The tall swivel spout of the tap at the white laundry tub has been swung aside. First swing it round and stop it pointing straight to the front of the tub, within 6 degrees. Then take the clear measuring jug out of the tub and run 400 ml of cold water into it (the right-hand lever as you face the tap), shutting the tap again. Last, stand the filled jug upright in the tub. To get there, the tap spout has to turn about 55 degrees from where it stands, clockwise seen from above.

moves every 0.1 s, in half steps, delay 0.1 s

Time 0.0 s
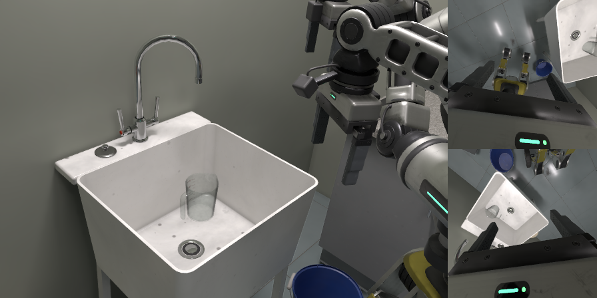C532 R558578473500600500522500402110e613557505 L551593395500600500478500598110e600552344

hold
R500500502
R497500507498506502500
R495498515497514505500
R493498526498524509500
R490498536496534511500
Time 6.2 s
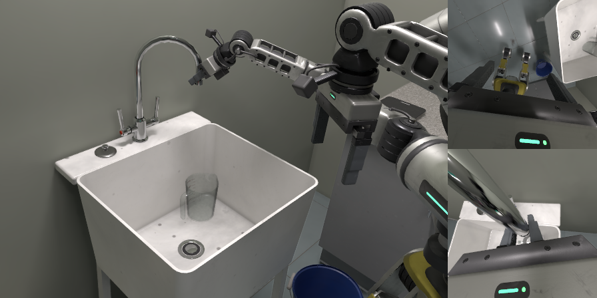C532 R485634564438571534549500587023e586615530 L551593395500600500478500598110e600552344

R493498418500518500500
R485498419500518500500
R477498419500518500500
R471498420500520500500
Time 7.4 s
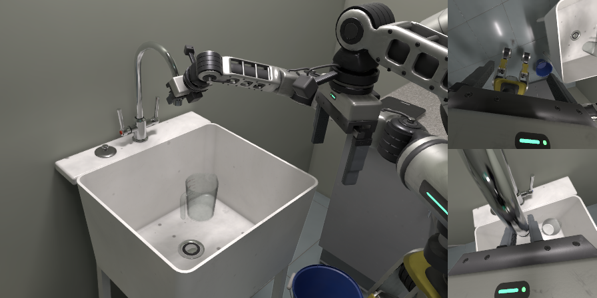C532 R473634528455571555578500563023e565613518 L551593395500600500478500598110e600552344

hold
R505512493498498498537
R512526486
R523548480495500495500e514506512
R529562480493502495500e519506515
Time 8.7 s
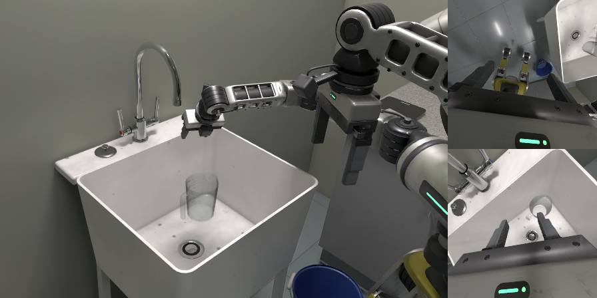C532 R489664531477581553594506533060e571619523 L551593395500600500478500598110e600552344

R534548532490536500500
R534548532490536502500
R532548533490534502500
R532548533490534500500
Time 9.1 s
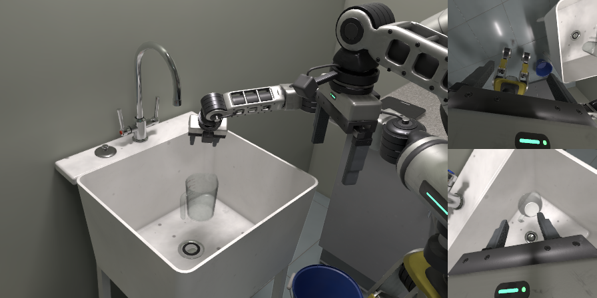C532 R497675538490585551599508506060e573621523 L551593395500600500478500598110e600552344

R532548531490532500500
R529544527490532502500
R527540526492530501500
R522534522492524499500
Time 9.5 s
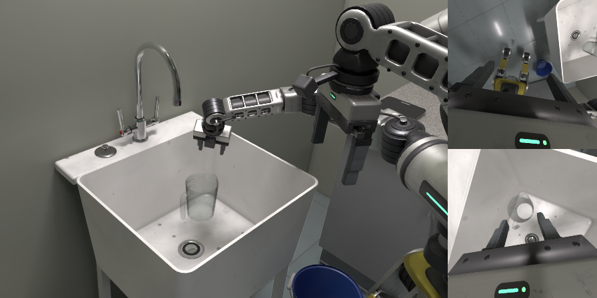C532 R503685544502589546598508481060e573623524 L551593395500600500478500598110e600552344

R520528519494520499500
R515522514496516501500
R508514509498510500500
hold
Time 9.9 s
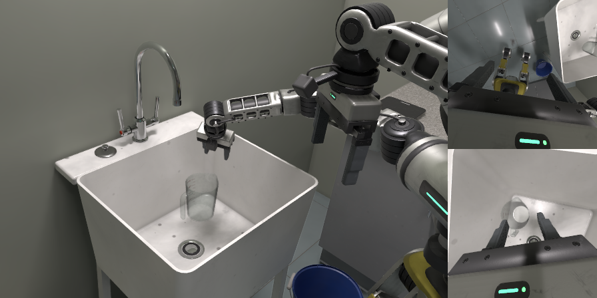C532 R508692548508591541594507465060e573625523 L551593395500600500478500598110e600552344

R500500500
hold
hold
R500508500e500504502 L500510500e500508500
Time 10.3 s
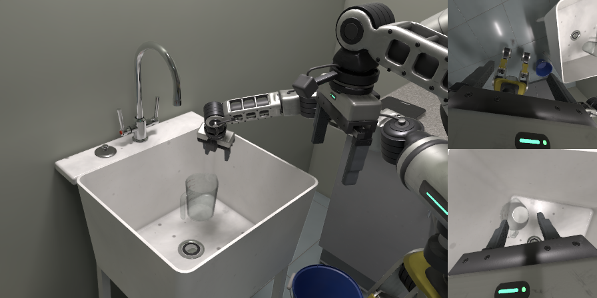C532 R508693549509591540593507464060e573625523 L551593395500600500478500598110e600552344

R500526500e500520500 L500526500e500524500
R500542500e500538500 L500542500e500538498
R500552500e500546500 L500550500e499544496
R500550500e500544500 L500550500e500544498
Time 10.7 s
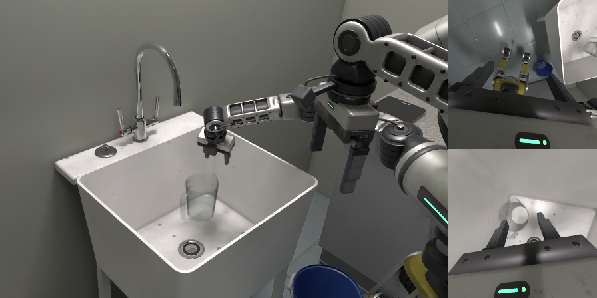C532 R508698549509591540593507464060e573629523 L551598395500600500478500598110e600557344

R500546500e500544500 L500546500e500544498
R498540500e500542500 L500542500e500542500
R500532500e502538502 L500532500e501540504
Re505524503 Le501528506
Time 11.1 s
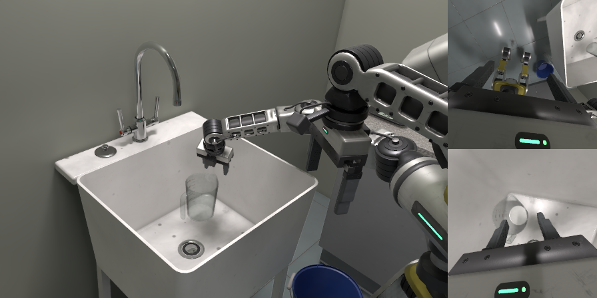C532 R508708549509591540593507464060e573639523 L551608395500600500478500598110e599566343

R500502500
hold
hold
hold
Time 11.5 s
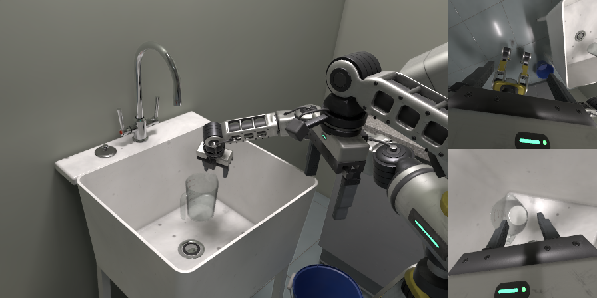C532 R508710549509591540593507464060e573642523 L551610395500600500478500598110e600570344

R505532503500504500500
R507564507500506500500
R506582509500508500500
R506580511500506500500
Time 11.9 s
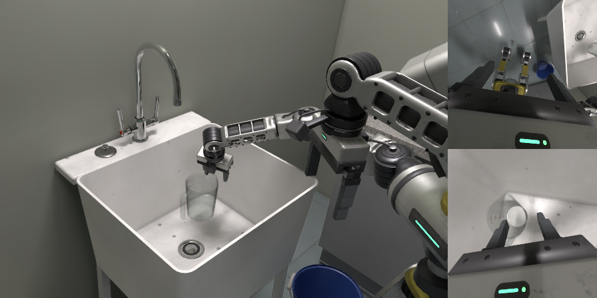C532 R509716550510591540592507462060e572644522 L551610395500600500478500598110e600570344

R506570509500504500500
R504558509
R501546508
R501534506
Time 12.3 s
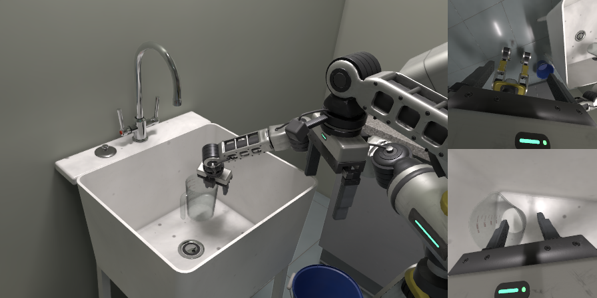C532 R510732552512591540591506458060e567651518 L551610395500600500478500598110e600570344

R500518502
hold
hold
R500500500500500500460
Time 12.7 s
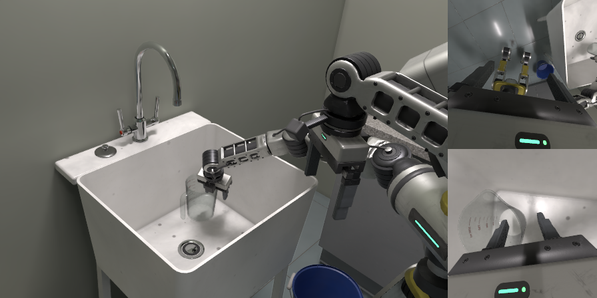C532 R510736552511591540591507459060e566653516 L551610395500600500478500598110e600570344

R500500502500500500460
R500500500500500500460
R500500500500500500476
hold
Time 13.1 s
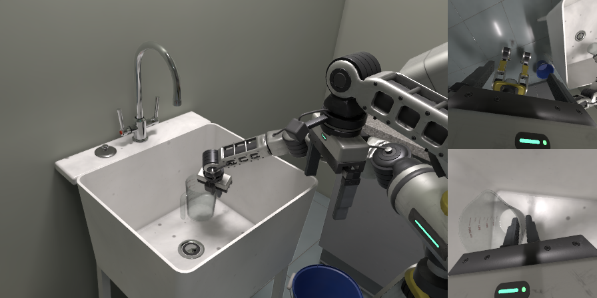C532 R510736553511591540591507459006e566653516 L551610395500600500478500598110e600570344

hold
hold
hold
R503476495500494500500
R506448491500486500500
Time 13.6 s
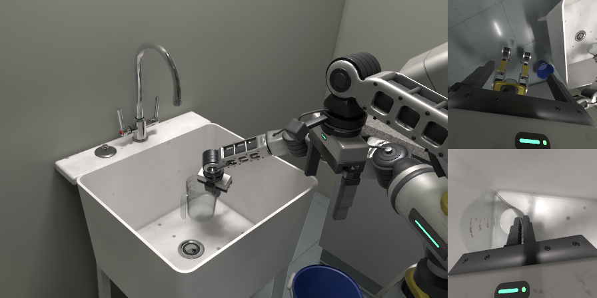C532 R510736552511591540591506459006e566653516 L551610395500600500478500598110e600570344

R508420488500480502500
R509406482500474500500
R512402477500468500500
R513408473500464500500
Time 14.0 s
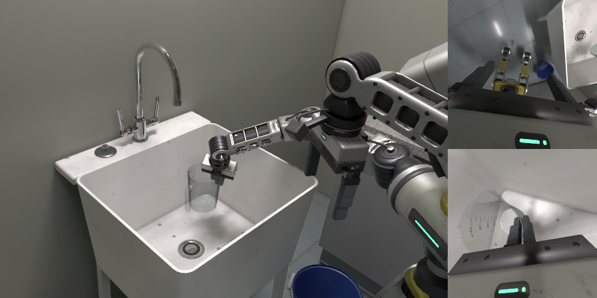C532 R512719549504591541597507475006e575644525 L551610395500600500478500598110e600570344

R515416471500462500500
R517424468500462500500
R518432466500462500500
R518436466500462500500
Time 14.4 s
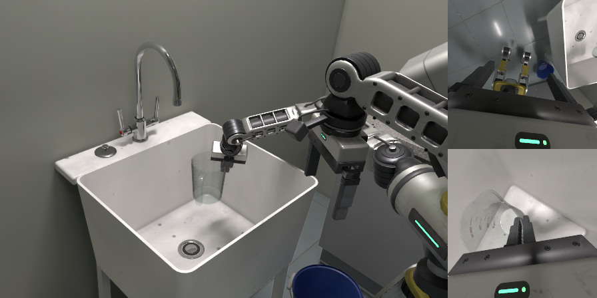C532 R516701543492591541600507503006e588637531 L551610395500600500478500598110e600570344

R516440467500462500500
R516440467498462500500
R518440466498462500500
R518440466500464500500
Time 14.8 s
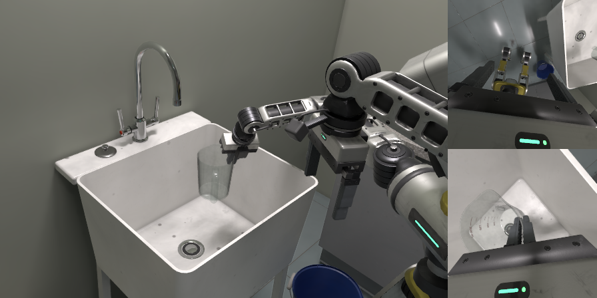C532 R519688535481591537595507532006e598633533 L551610395500600500478500598110e600570344

R518442464500464500500e536498506
R518442464500462500500
R518442466500462500500
R518440466500462500500
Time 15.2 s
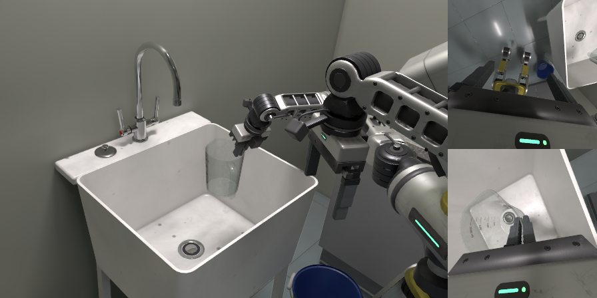C532 R524675528472591530582506557006e606632534 L551610395500600500478500598110e600570344

R518440464498462500500
R520442464498464500500
R519446468500466500500
R515452471500470500500
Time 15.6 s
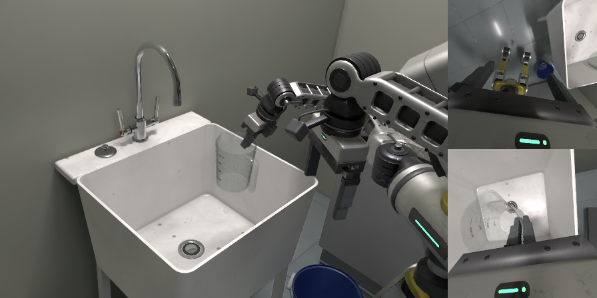C532 R528663520465591521563506578006e611631534 L551610395500600500478500598110e600570344

R514460475498474500500
R511466480498478502500
R506480489500488502500
hold
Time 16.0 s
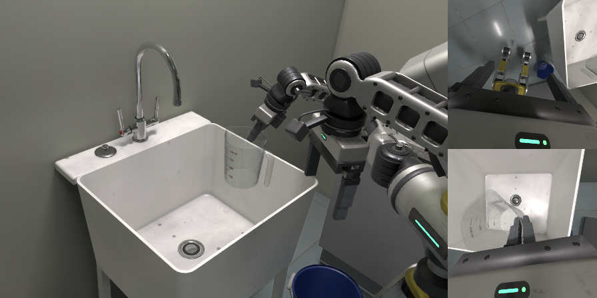C532 R530654515461591514547507588006e613632534 L551610395500600500478500598110e600570344

hold
hold
R481522508
R459546518
R444564525
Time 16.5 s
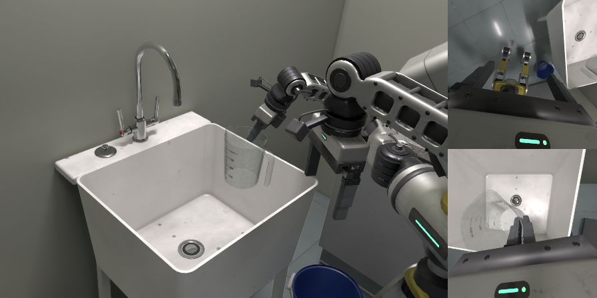C532 R529656516461591514547507588006e613631534 L551610395500600500478500598110e600570344

R438570528
R436574530
R434576530
R432576531
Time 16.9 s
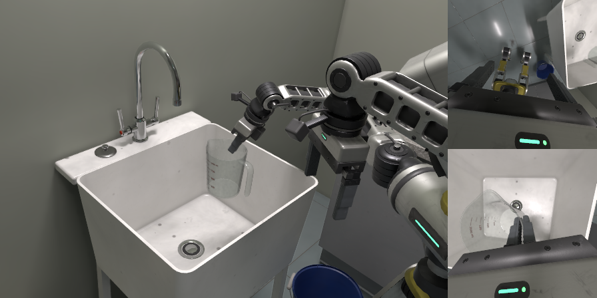C532 R516671522461591514547507588006e606631534 L551610395500600500478500598110e600570344

R432576529
R434576528
R434576530
R434576530
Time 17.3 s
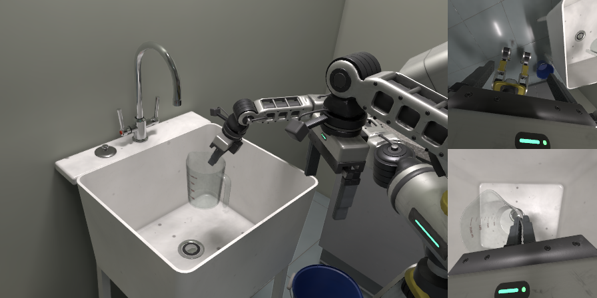C532 R502688528461591514547507588006e594634532 L551610395500600500478500598110e600570344

R434576528
R440580525
R445584522e433530468
R457588518
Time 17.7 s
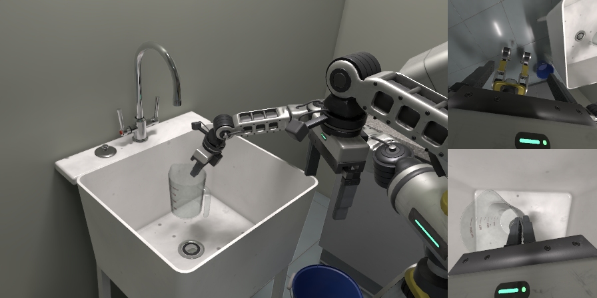C532 R488704534461591514547507588006e580640527 L551610395500600500478500598110e600570344

R468586514
R485584509
R494574503
R498560500
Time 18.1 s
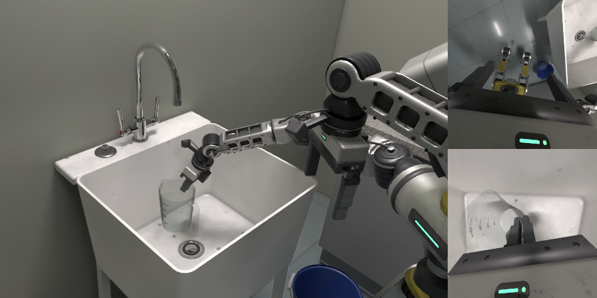C532 R481723537461591514547507588006e569647520 L551610395500600500478500598110e600570344

R500548498
R500536498
R500526500
R500512500
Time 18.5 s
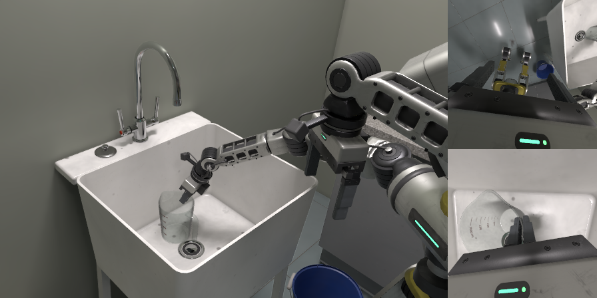C532 R481735537461591514547507588006e566653516 L551610395500600500478500598110e600570344

hold
hold
R500500500500500498540
R500500500500500498540
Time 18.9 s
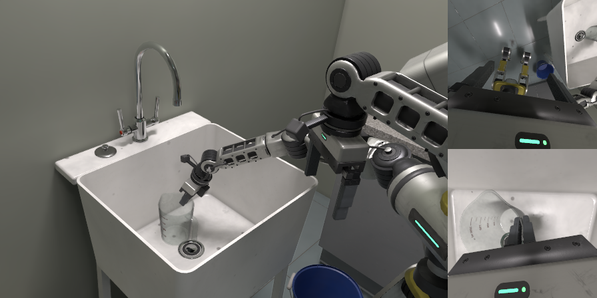C532 R481736537461591514547507588006e566654515 L551610395500600500478500598110e600570344

R500500500500500500533
hold
hold
hold
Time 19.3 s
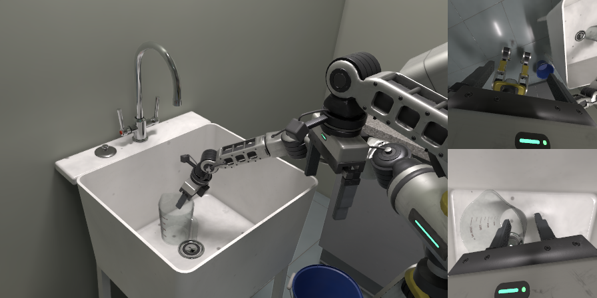C532 R481736537461591514548507588050e565654515 L551610395500600500478500598110e600570344

R500476500
R500448498
R501420496
R506408489502502500500
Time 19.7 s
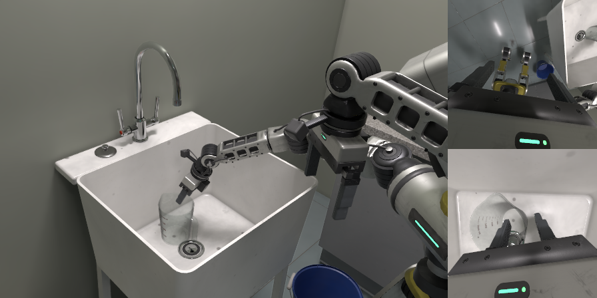C532 R481729537461591514547507588050e567651518 L551610395500600500478500598110e600570344

R513406471504508501500
R521412449504512501500
R528420434507516503500
R533430427507518503500
